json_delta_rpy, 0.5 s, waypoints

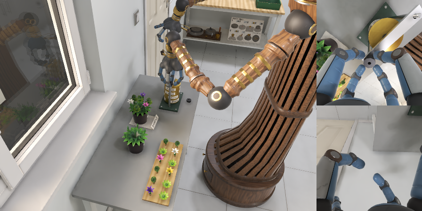R 661 -331 279, 35 -5 -94, 76 60 25, 36, tips 0 -28 163, 146 0 157, 0 28 162, -146 0 157. L 610 43 207, 0 -1 -100, -24 -97 1, 37, tips 0 28 179, 28 0 178, 0 -28 178, -28 0 179. Camera 617 1286 1098, 4 -75 -66, -100 -6 2

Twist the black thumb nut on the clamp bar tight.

{"right": {"position": {"x": -0.6, "y": -0.6, "z": 0.2}, "rotation": {"roll": -0.2, "pitch": -0.2, "yaw": -0.3}, "thumb": {"thumb_x": 0.0, "thumb_y": -0.1, "thumb_z": 0.0}, "index": {"index_x": -0.6, "index_y": 0.0, "index_z": -0.2}, "middle": {"middle_x": 0.0, "middle_y": -0.3, "middle_z": -0.3}, "ring": {"ring_x": 0.1, "ring_y": 0.0, "ring_z": 0.1}}, "left": {"position": {"x": -1.0, "y": 0.3, "z": -0.5}, "rotation": {"roll": 0.4, "pitch": -0.1, "yaw": 29.4}, "grip": 0.07, "thumb": {"thumb_x": 0.0, "thumb_y": -8.0, "thumb_z": -1.8}, "index": {"index_x": -11.6, "index_y": -1.1, "index_z": -2.7}, "middle": {"middle_x": -0.7, "middle_y": 11.3, "middle_z": -2.8}, "ring": {"ring_x": 10.7, "ring_y": 0.8, "ring_z": -2.5}}}
